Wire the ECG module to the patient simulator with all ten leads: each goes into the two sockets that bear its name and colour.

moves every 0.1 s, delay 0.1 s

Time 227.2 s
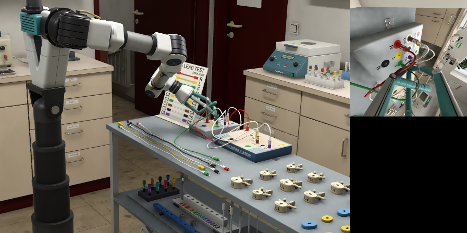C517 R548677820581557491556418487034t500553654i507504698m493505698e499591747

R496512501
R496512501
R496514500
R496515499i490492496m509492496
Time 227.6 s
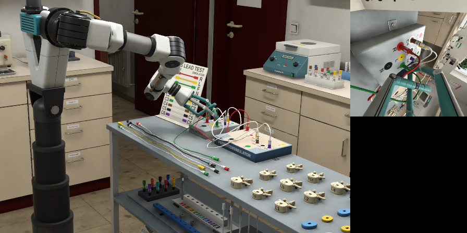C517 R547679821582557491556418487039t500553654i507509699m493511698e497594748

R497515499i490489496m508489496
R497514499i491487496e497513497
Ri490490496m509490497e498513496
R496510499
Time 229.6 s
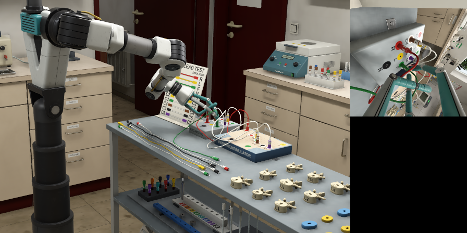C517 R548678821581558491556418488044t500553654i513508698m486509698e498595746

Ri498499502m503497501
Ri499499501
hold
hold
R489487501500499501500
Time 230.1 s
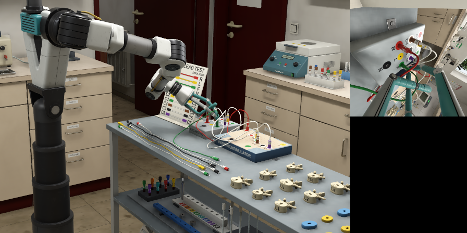C517 R548678821581558491556418488040t500553654i512507700m489507699e498595746

R479474502500498502500e507484496
R468457503500496502500e511475492
R461450501499494503500e512470492
R463451494496488507500e518466479
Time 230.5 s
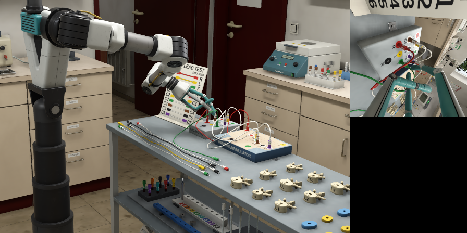C517 R540669821580559494559420489040t500553654i512507700m489507699e502588743

R471459485493482511500e523463465
R484473477490477515500
R494486472488475516500
R501494470486474517500
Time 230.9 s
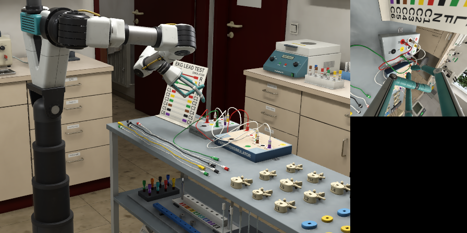C517 R531657817571570506569428510040t500553654i512507700m489507699e510576729

R503496470486473516500
R503496471487473517500e512475448
R503496472487473517500
R503496472487473517500
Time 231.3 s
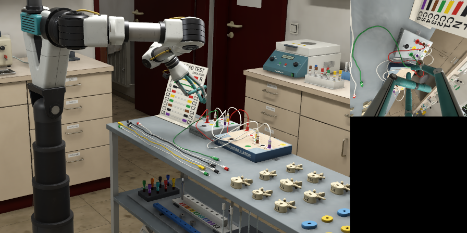C517 R531657807553584514572447545040t500553654i512507700m489506699e515567710

R503497473487473516500
R503497473487473516500
R503497473486472516500
R503498474486472516500
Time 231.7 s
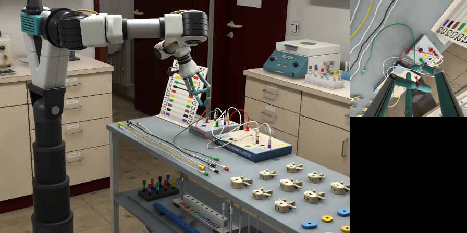C517 R531657797530594513560470574040t500553654i512507700m489506699e515562698

R503499474485472515500e499488494
R502501474484472513500
R502503473483472511500
R501507473482472508500
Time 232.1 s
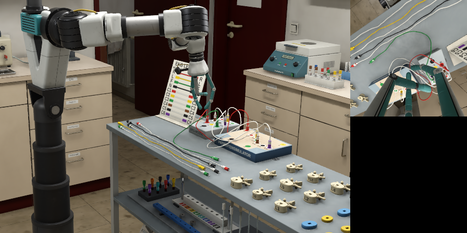C517 R531658786510599502534494594040t500553654i512507700m489506699e515558697

R500508474481472505500
R499511474480471503500
R498512474480471500500e499499520
R498515474480472498500
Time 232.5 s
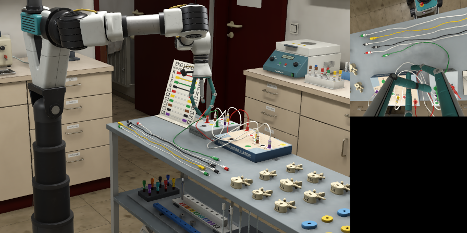C517 R531661776506598482500518598040t500553654i512507700m489506699e515558703

R497516474481472496500
R497517474481472495500
R496518474481472494500
R496519473481472493500e501519506
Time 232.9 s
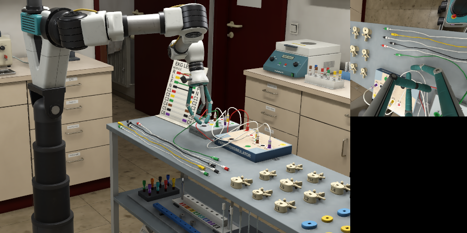C517 R532666766518593466472537588040t500553654i512507700m489506699e514559708

R496521473482473494500e501524503
R500529474485477495500
R504535477489483496500e500535496
R506535483494490497500e500534494
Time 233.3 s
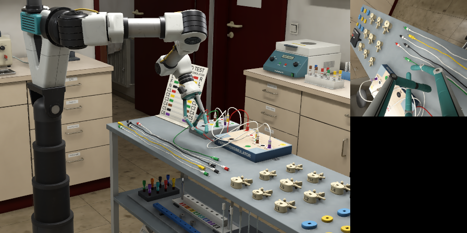C517 R533675755538581456448559562040t500553654i512507700m489506699e515569710

R506530488e500530489
R503520493e500522490
R501509497e499517492
Re499510495
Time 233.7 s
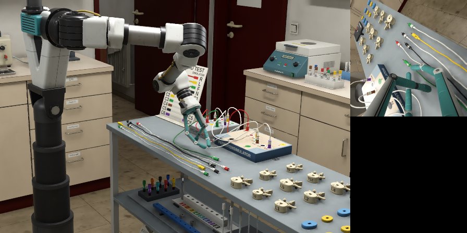C517 R536685751542579455446562557040t500553654i512507700m489506699e514578707

hold
R499500500500500500500
R499499500
hold
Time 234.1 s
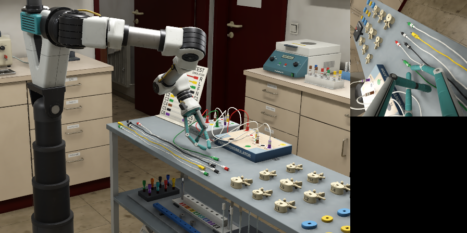C517 R536686751542579455446562557040t500553654i512507700m489506699e514579707

R499499499
R501502497
R504506494
R506511492
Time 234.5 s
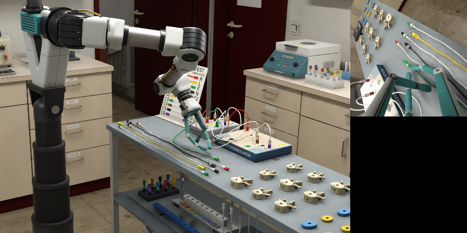C517 R537687750542579455446562557040t500553654i512507700m489506699e514579706

R508514491
R507513492
R505511494e499512492
R503509496e499513491
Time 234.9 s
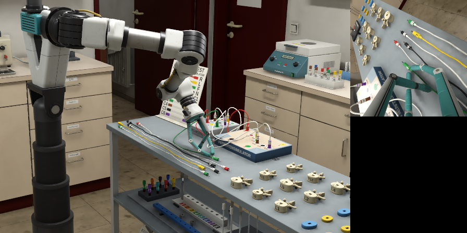C517 R539692747542579455446562557040t500553654i512507700m489506699e514582704

R501508496e498515492
R501505498
R499502499
Rm499502501
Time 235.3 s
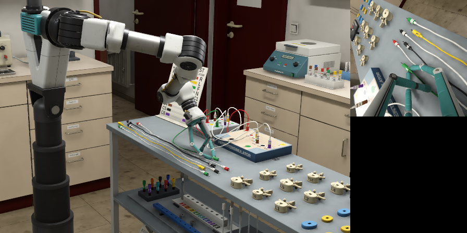C517 R540694746542579455446562557039t500553654i511505699m489505699e514585702

Ri501504501m499503501
Ri501506501m498505502
Ri487496496m512496496
Ri484494494m516494494
Ri488494495m513494495
Ri490498496m511498496
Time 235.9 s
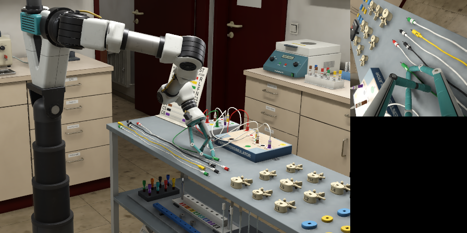C517 R540695746542579455446562557032t500553654i507502698m493502698e513586702

Ri490501497m510500497
Ri491501497m509501497
Rm509500497
hold
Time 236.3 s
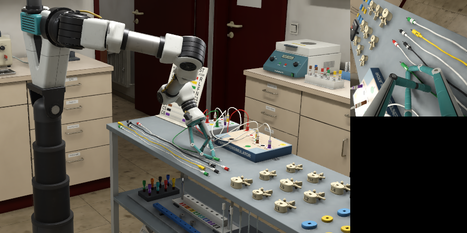C517 R540695746542579455446562557033t500553654i507503698m493502698e513586702

hold
hold
R494485506502502502500
R490470511505504504500
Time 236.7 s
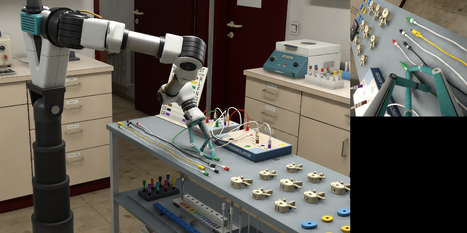C517 R540694746542579455446561557033t500553654i507503698m493502698e514585702

R488451517510507506500
R489442517514510509500
R501441512519514511500
R513448505523516512500e498473449
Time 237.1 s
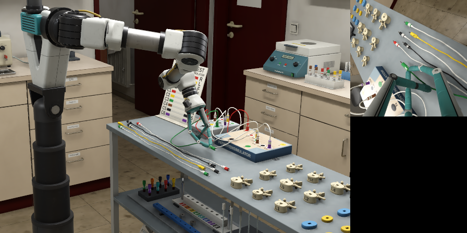C517 R536679752532587463447549569033t500553654i507503698m493503698e515576693

R523454499525518512500e494477444
R527458497527518512500
R528460496527518512500
R528463496527517511500
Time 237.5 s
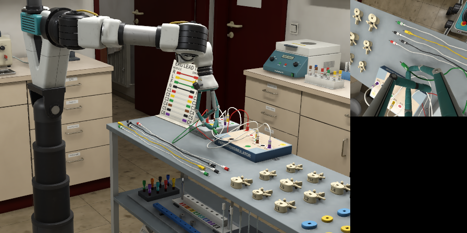C517 R543664754512598487459516590033t500553654i507503698m493503698e512569674

R528467495528517510500
R529471495529517508500
R529477494529518506500
R528482495529518505500
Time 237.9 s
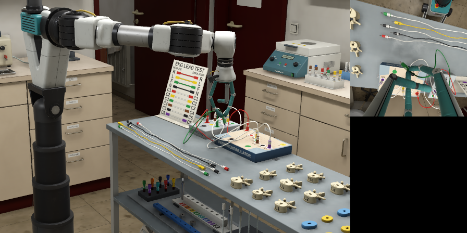C517 R553653754501598520479480596033t500553654i507503698m493503698e506569658

R528488496529517503500
R528493496530517501500
R527498496530518499500
R526502496529518498500
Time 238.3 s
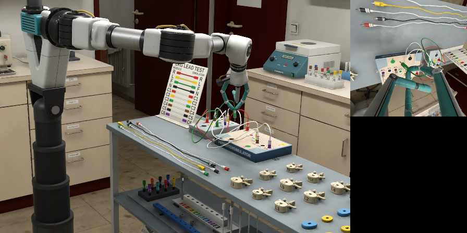C517 R564648755505585553501447585033t500553654i507503698m493503698e500571646

R525510497528517498500
R522520498525515498500
R516530498517511498500
R507535499
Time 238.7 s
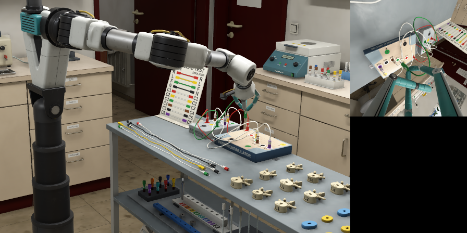C517 R574652755519563575514423562033t500553654i507503698m493503698e496575641

R501538501503502499500e507512512
R498538501e508512514
R498535501
R497529501
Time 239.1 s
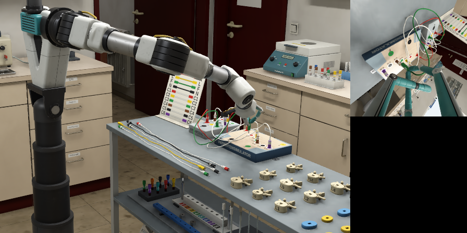C517 R576665755522559577515420557033t500553654i507503698m493503698e499579645

R497519501
R497509500
hold
R498499501
